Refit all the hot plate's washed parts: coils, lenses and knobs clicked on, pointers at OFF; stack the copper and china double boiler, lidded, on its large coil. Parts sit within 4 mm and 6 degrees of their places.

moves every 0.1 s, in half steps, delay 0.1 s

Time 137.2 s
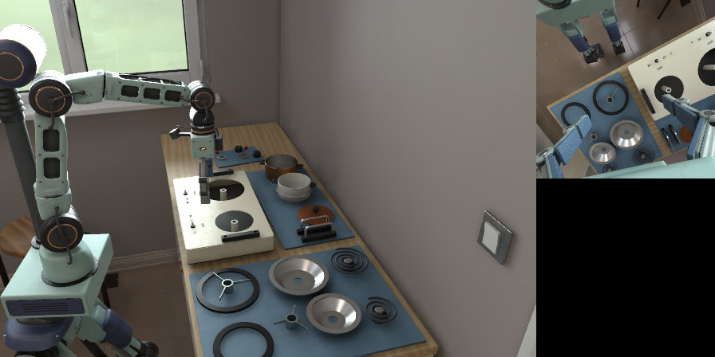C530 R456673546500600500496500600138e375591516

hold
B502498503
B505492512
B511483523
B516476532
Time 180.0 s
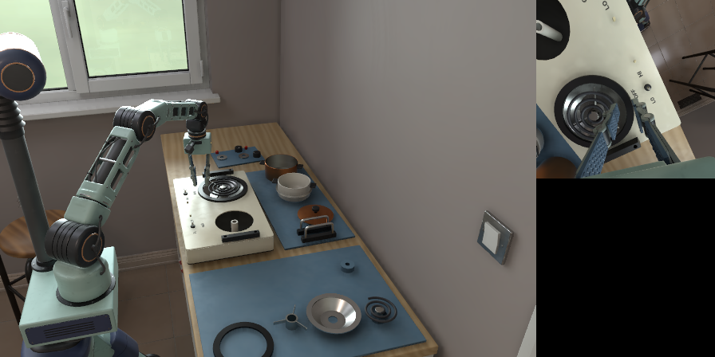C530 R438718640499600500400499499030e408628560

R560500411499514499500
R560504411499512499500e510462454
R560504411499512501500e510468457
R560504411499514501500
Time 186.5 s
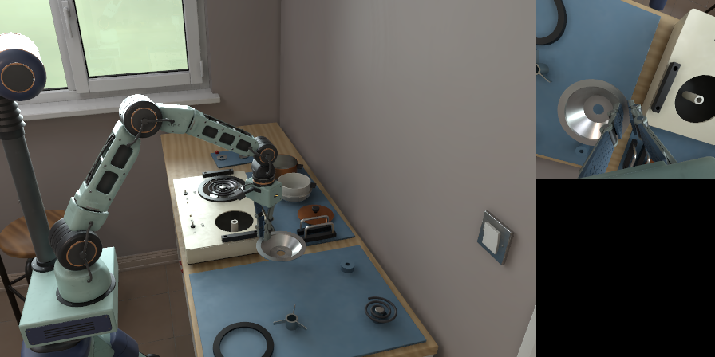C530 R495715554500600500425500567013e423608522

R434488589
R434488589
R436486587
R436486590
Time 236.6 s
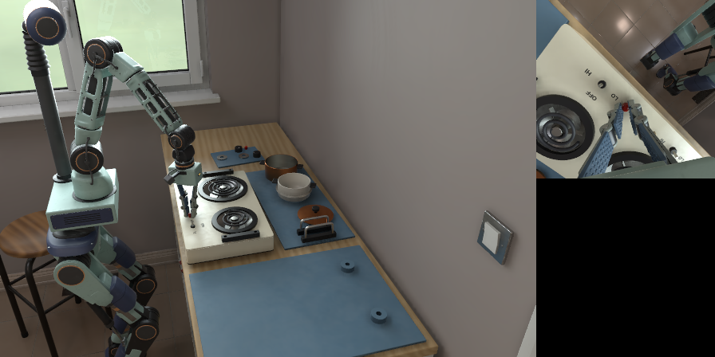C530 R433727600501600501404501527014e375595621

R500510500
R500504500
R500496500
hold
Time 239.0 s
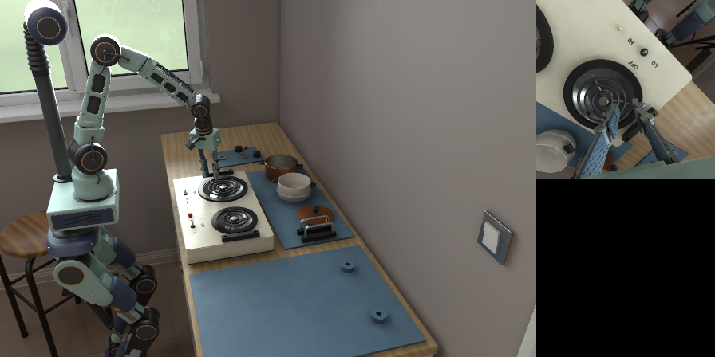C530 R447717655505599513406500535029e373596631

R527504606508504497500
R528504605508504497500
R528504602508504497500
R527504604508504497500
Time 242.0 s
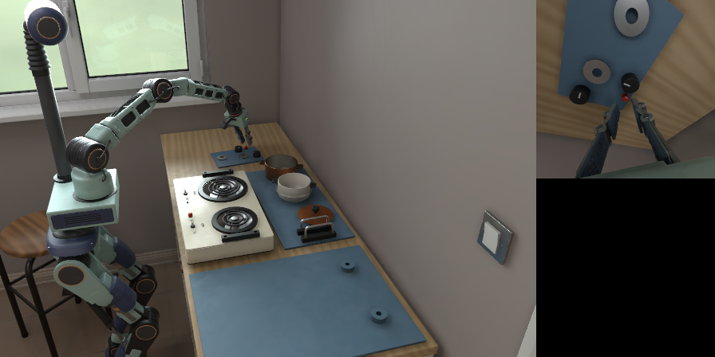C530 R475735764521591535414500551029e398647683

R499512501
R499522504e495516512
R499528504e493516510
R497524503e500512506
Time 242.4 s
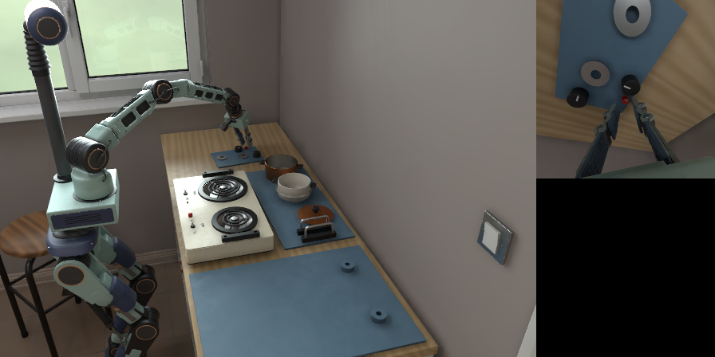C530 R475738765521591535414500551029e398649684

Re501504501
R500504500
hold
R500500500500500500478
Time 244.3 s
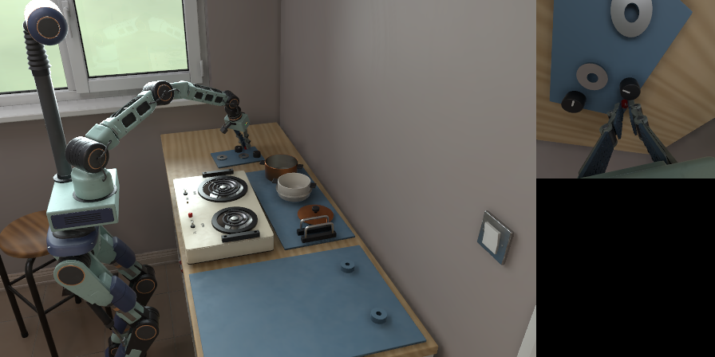C530 R474740765521591535414500551013e398650685

R490446469500494500500
R481448441500490500500
R474460419500490500500
R469476406499490501500
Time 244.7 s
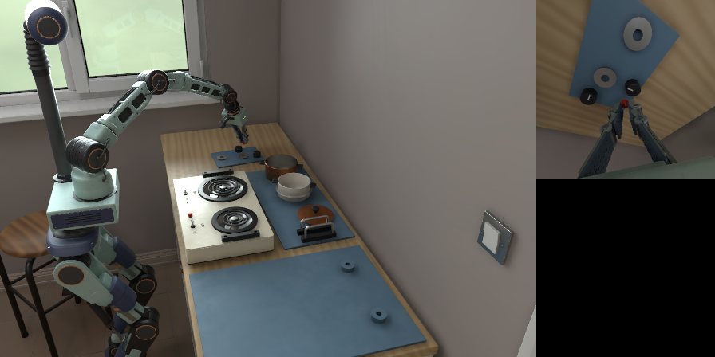C530 R471730756519591537411500546013e395638679

R468486402499490501500
R468486399499492501500
R468484399497492503500
R468486399497490503500
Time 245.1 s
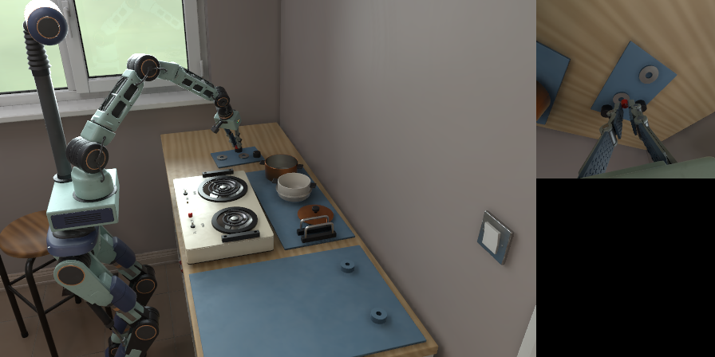C530 R464726735517591539408500540013e392619665

R468486399499490501500
R468486399499490501500e479454437
R468484399499490501500
R468486402499492501500
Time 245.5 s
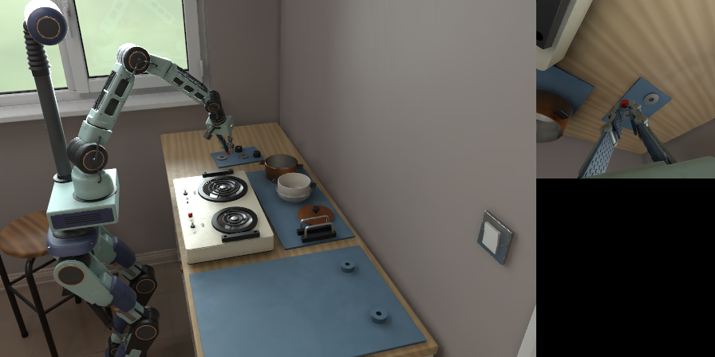C530 R457723713514591539406501533013e388608650

R469486401499492501500
R469486401499490501500
R469486401499490501500
R469484401499490501500
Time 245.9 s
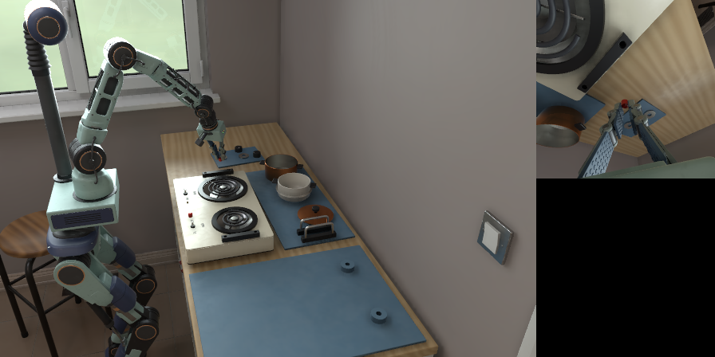C530 R450719691512591540404501527013e382600636

R468484402499490501500
R469486401497492503500
R469486398499492501500
R469486401499490501500
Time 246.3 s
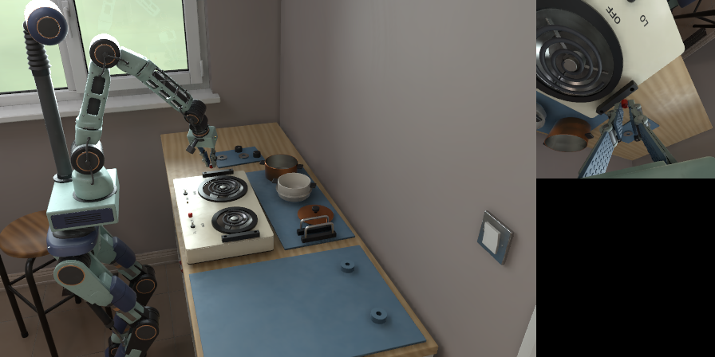C530 R443716669509591541402501520013e374595625

R469486401499490501500
R469486401499490501500
R469484401499492501500
R469484398499492501500
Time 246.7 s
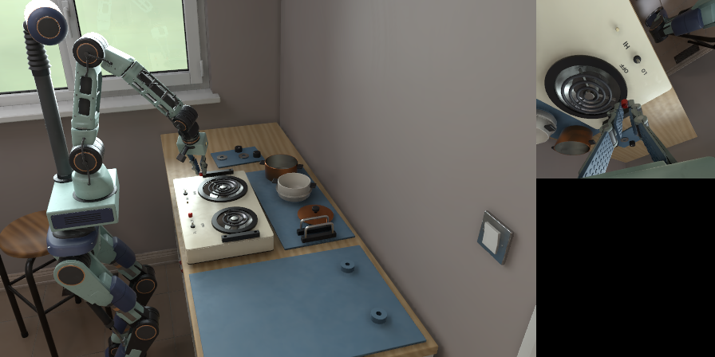C530 R436713647507591541401501513013e366592618

R469488398499490501500
R471498402497488503500
R476526420497490503500
R482554440499490501500
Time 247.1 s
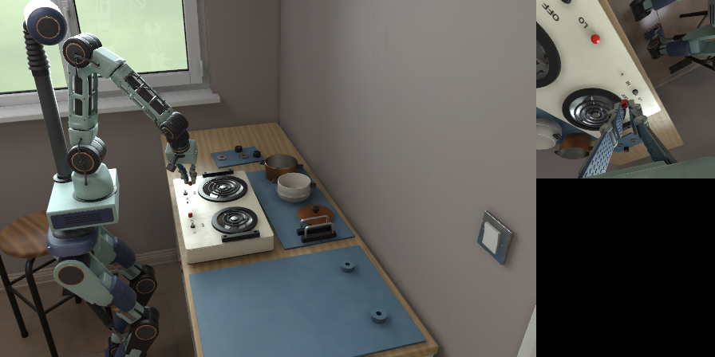C530 R429711627503591542400501505013e361591614

R492558465499492501500
R500544489
R501524499
R500508500
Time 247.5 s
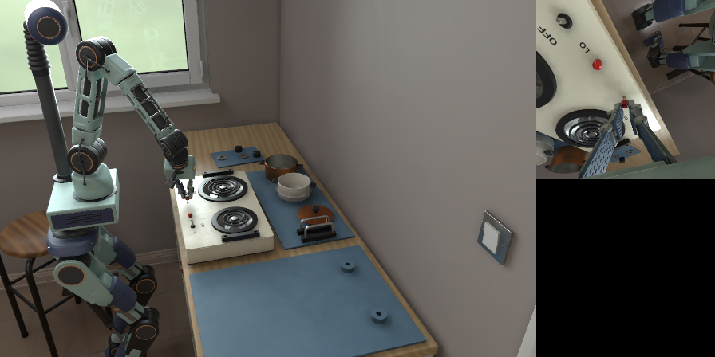C530 R427722621500591541400500501013e371594613

hold
hold
R500506500
R500512500
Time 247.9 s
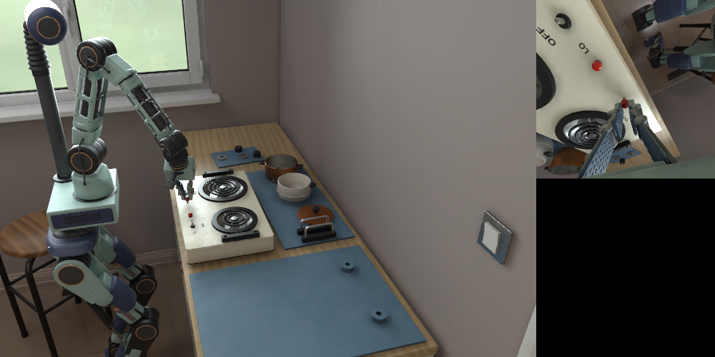C530 R427723620501591541400500501013e372594613

R500518500e516506506
R500522503
R499524504
R500528506
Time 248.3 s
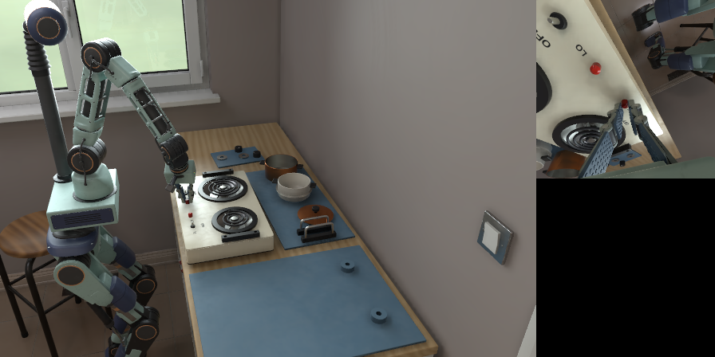C530 R427725620501591541400500501013e375595614

hold
R500530506
hold
hold
R502518504499500501500
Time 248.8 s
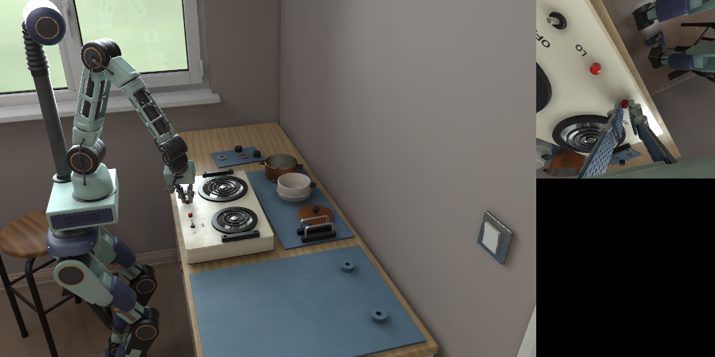C530 R427726620501591542400501501014e376595613

R500508503
R501500501
R500494500
R500492500
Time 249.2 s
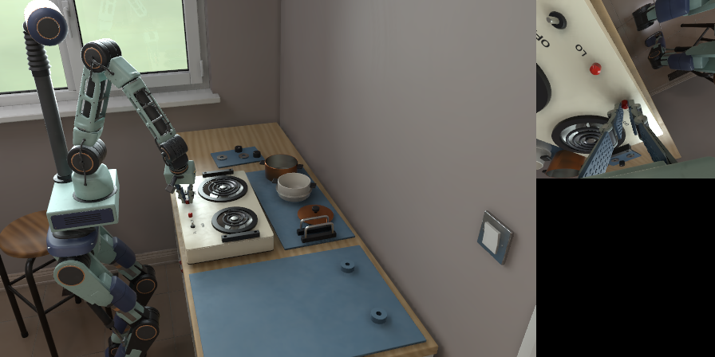C530 R427726620501591541400501501013e375595613

hold
hold
R501492499500500500512
hold
hold
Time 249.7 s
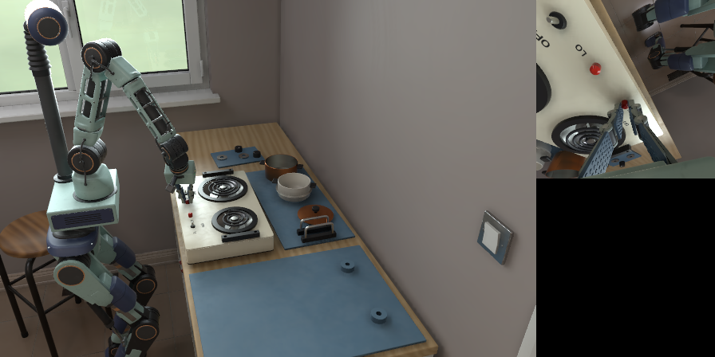C530 R427726620501591541400500501013e375595613

hold
hold
hold
R499490501
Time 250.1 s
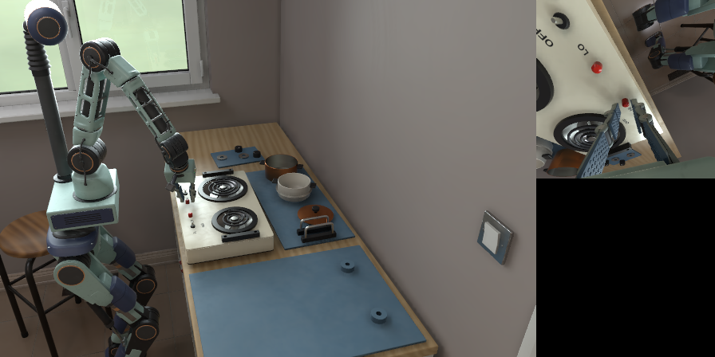C530 R428725620501591541400501501026e374595613

R499470501500504500500
R506456517500514500534
R516452542497526500500
R527466571496532502500
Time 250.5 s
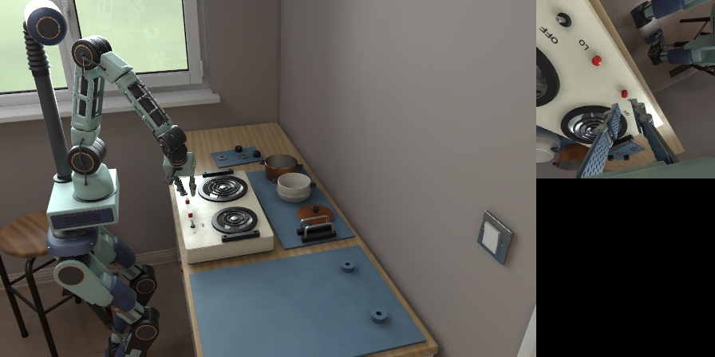C530 R428718623504591541400501508029e368593614

R533486593497534500500
R539502602499532501500
R540506605499532501500
R540506605497532500500
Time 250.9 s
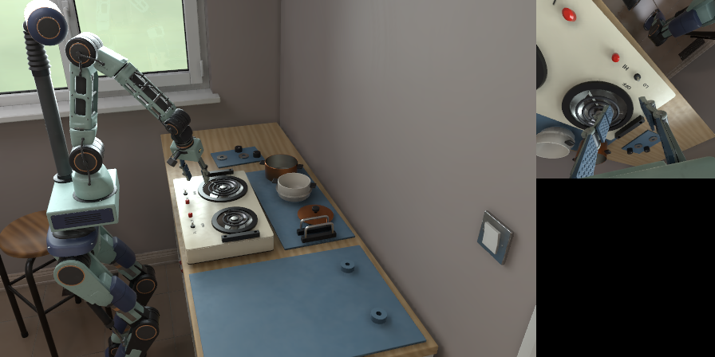C530 R436715643512593536405500532060e362592617

R538506606499534499500
R540506607500534500500
R538506603500532500500
R540506605499532501500
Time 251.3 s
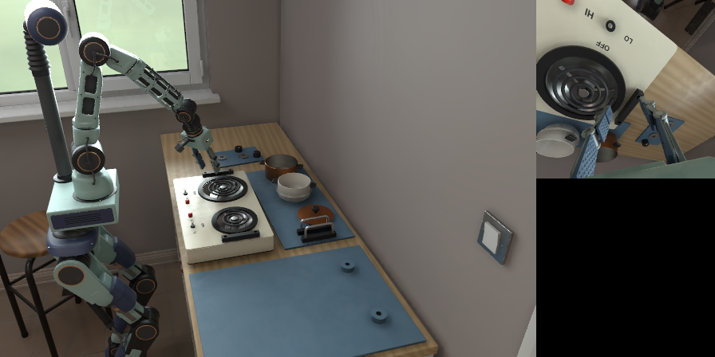C530 R444716666520593530416500555060e367593624

R540506607499532501500
R540506605500532500500
R538506603500534500500
R538506603499534501500
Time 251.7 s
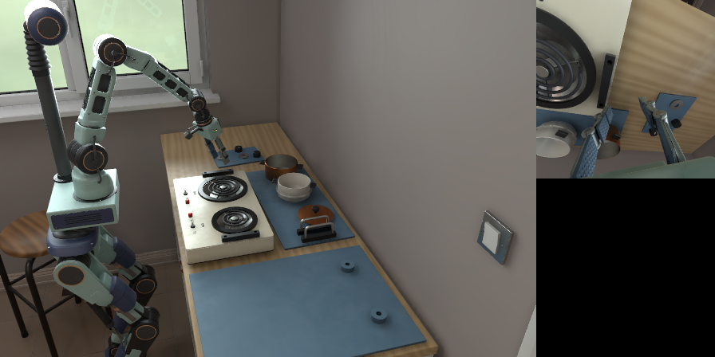C530 R453718689525594523432500573060e374597637

R538506603499532501500
R540506605500532500500e511548594
R538506600501534501500e509556593
R537506602501534501500
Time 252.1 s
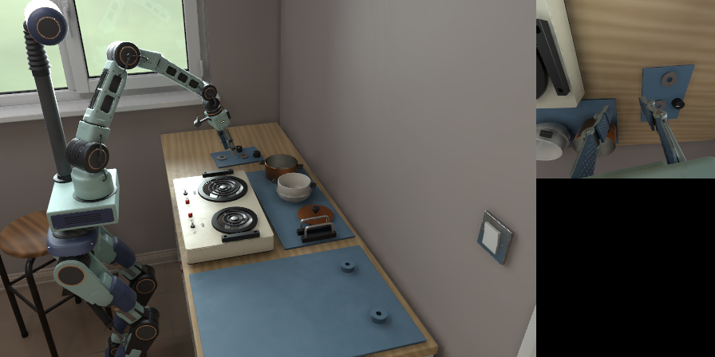C530 R461719712528595515452500588060e378607657

R540506605500532500500
R538510603500532500500
R538518598501534501500
R530536582501534501500
